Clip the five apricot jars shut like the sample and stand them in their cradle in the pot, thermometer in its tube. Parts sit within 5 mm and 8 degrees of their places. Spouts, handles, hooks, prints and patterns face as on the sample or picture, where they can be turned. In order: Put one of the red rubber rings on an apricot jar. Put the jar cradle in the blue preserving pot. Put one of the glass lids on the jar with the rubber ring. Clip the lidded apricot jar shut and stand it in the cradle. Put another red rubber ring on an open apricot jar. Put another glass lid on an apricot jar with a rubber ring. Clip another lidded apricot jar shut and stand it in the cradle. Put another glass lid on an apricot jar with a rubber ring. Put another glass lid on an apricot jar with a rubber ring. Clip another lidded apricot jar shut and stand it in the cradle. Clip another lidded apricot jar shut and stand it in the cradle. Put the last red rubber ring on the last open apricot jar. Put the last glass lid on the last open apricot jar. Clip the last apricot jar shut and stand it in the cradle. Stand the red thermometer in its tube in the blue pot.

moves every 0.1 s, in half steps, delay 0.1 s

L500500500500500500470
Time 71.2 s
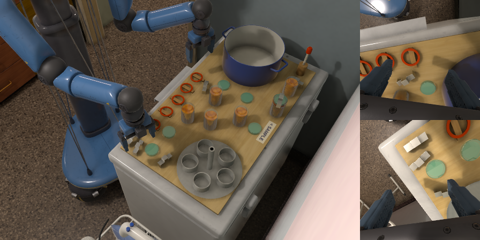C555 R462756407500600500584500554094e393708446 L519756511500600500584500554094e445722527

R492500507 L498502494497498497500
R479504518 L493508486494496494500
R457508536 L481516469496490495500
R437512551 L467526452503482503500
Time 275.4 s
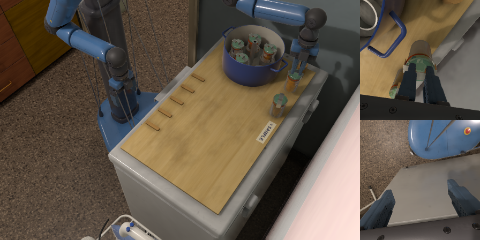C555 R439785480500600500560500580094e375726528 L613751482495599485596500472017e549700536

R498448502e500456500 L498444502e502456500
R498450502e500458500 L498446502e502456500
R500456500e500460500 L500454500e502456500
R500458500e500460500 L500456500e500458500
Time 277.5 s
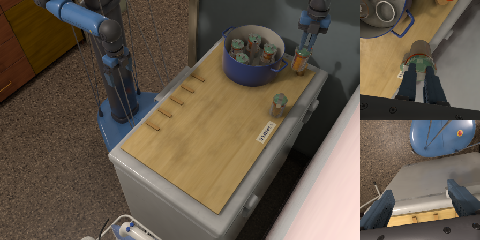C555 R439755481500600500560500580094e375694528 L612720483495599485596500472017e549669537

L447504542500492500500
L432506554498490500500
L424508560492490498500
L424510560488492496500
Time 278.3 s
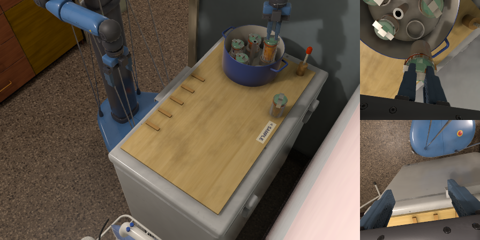C555 R439755481500600500560500580094e375694528 L585727503501597476597494477017e524701556

R502500498 L492548506514546504500
L498546502512550504500
L498544502506550502500
L496540504502546500500
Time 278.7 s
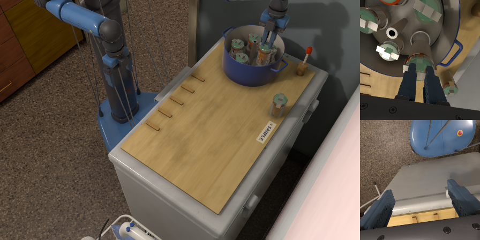C555 R439755480500600500560500580094e375694528 L584738505491599486583500444017e524700555

L496530504500538500500
L498520502500526500500
L500508502500512500500
hold
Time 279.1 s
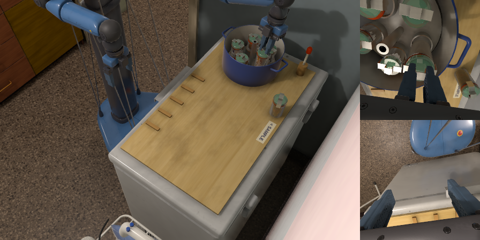C555 R439755481500600500560500580094e375694528 L583745505488599490566500425017e525700555

hold
hold
hold
L498510500
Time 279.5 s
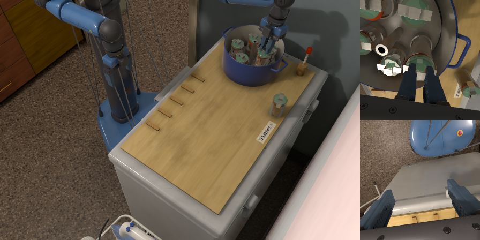C555 R439755481500600500560500580094e375694528 L584745505488599490566500425017e525700555

L496524498
L496532500
L498534500
L500532500
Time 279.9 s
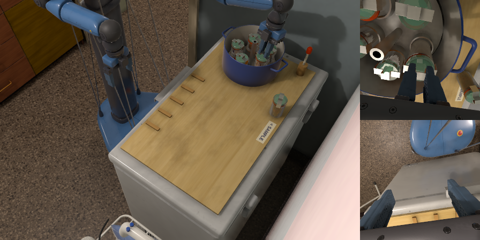C555 R439755481500600500560500580094e375694528 L583750505488599490566500425017e524700555

L500528500
L500522500
L500516502
L500506502500500498500
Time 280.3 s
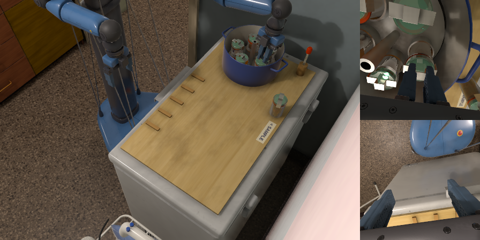C555 R439755481500600500560500580094e375694528 L583757505488599490566500425017e524700555

hold
L500498500
hold
L500500500500500500517
hold
L500498500
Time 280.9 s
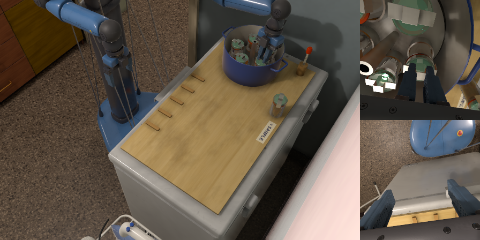C555 R439755481500600500560500580094e375694528 L584757505489599489566500425017e523701555

hold
hold
hold
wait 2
L500482500500500500516
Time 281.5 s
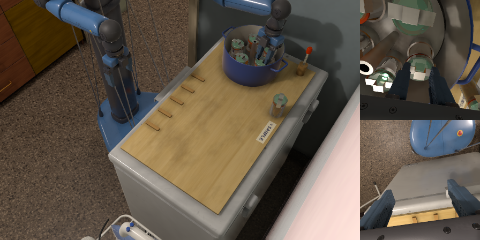C555 R439755481500600500560500580094e375694528 L584757505489599490566500425034e523701555

L500462500
L504440500500498502500
L510428502498492504500
L532436503494482506500
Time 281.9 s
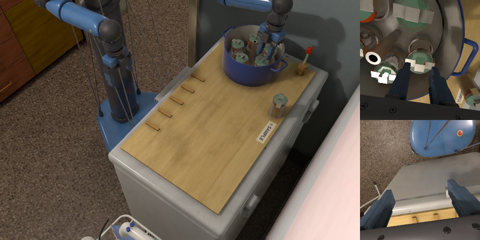C555 R439755481500600500560500580094e375694528 L584750505488599489567500426034e524700555

L552454504490470510500
L568470506486460512500
L578478506484456512500
L582480506484454510500
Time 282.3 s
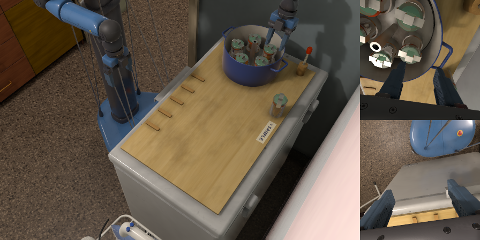C555 R439755481500600500560500580094e375694528 L594739506486597479581499441050e533695555

L582478506482454507500
L582478506480454507500
L582478506480454505500
L580480504482456501500
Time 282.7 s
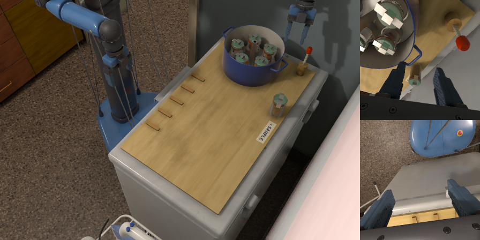C555 R439755481500600500560500580094e375694528 L612734507489592462596500473050e544687558

L572482504482460501500
L556484506486470500500
L538490503492480498500
L518496501
